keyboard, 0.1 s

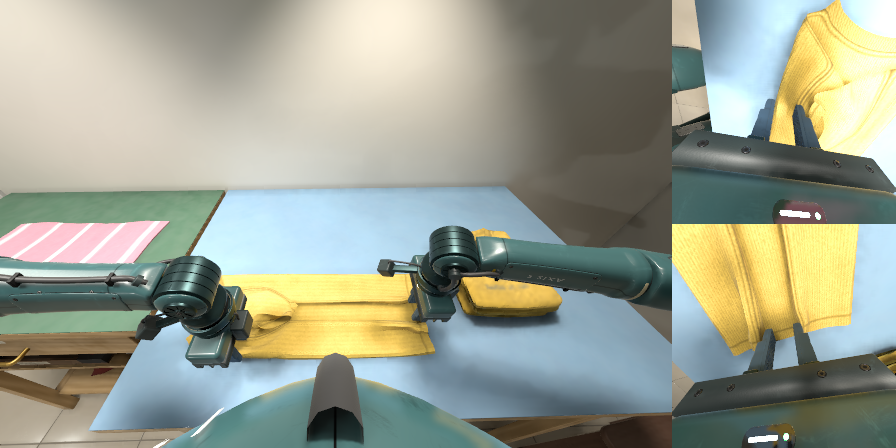R 170 463 257, 0 99 13, -1 -13 99, 27. L -184 460 178, 0 100 4, -2 -4 100, 27. Base. Head 0 41. Camera 625, 0 66 75, 100 0 0

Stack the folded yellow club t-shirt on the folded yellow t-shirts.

R> d2 r6 s3 k1 L> a1 r5 s1
